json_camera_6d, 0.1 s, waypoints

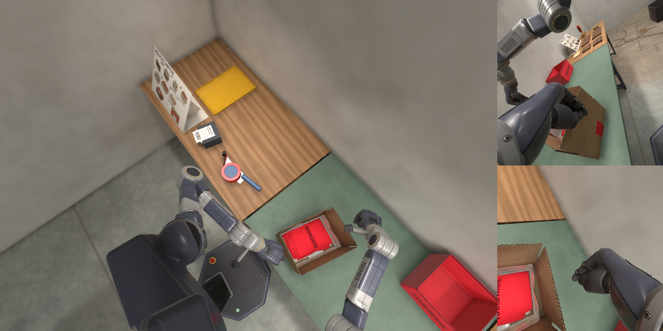R 465 244 983, 2 41 91, 35 -86 38, 0, tips 14 57 119, 22 48 124, 4 49 125, -12 51 121, -28 53 109. L 104 384 951, 22 42 88, -84 -38 39, 0, tips 13 -51 121, 21 -49 125, 2 -50 125, -13 -51 122, -27 -53 109. Base. Camera 1266, -4 -33 -94
{"right": {"position": [0.465, 0.244, 0.983], "rotation": [-0.938, -0.310, 0.157, 0.347, -0.856, 0.382], "gripper": 0.000, "thumb": [0.014, 0.057, 0.119], "index": [0.022, 0.048, 0.124], "middle": [0.004, 0.049, 0.125], "ring": [-0.012, 0.051, 0.121], "little": [-0.028, 0.053, 0.109]}, "left": {"position": [0.104, 0.384, 0.951], "rotation": [-0.497, 0.824, -0.273, -0.839, -0.376, 0.392], "gripper": 0.000, "thumb": [0.013, -0.051, 0.121], "index": [0.021, -0.049, 0.125], "middle": [0.002, -0.050, 0.125], "ring": [-0.013, -0.051, 0.122], "little": [-0.027, -0.053, 0.109]}, "base": [0.000, 0.000, 0.000]}

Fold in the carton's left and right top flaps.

{"right": {"position": [0.464, 0.245, 0.984], "rotation": [-0.940, -0.304, 0.155, 0.341, -0.858, 0.384], "gripper": 0.000, "thumb": [0.019, 0.076, 0.107], "index": [0.019, 0.033, 0.116], "middle": [0.005, 0.040, 0.120], "ring": [-0.012, 0.051, 0.121], "little": [-0.028, 0.053, 0.109]}, "left": {"position": [0.104, 0.384, 0.951], "rotation": [-0.497, 0.824, -0.273, -0.840, -0.377, 0.390], "gripper": 0.000, "thumb": [0.019, -0.071, 0.110], "index": [0.020, -0.034, 0.118], "middle": [0.004, -0.042, 0.121], "ring": [-0.013, -0.052, 0.122], "little": [-0.028, -0.053, 0.109]}, "base": [0.000, 0.000, 0.000]}
